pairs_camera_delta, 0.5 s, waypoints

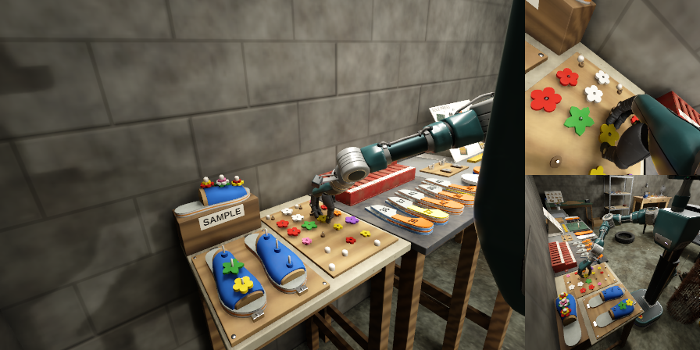R 196 134 773, 11 94 32, -44 -25 87, 30, tips 15 25 123, 23 70 125, 6 70 124, -10 40 63, -21 40 57. Base. Camera 419, -10 -94 -32

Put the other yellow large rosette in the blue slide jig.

position x=-1 y=-9 z=-3 grip=-15 thumb thumb_x=+0 thumb_y=+8 thumb_z=-2 index index_x=+0 index_y=-4 index_z=-1 middle middle_x=+0 middle_y=-5 middle_z=-1 ring ring_x=+0 ring_y=+0 ring_z=-5 little little_x=+0 little_y=+1 little_z=-3 | base forward=+0 left=-1 turn_left=+0.0
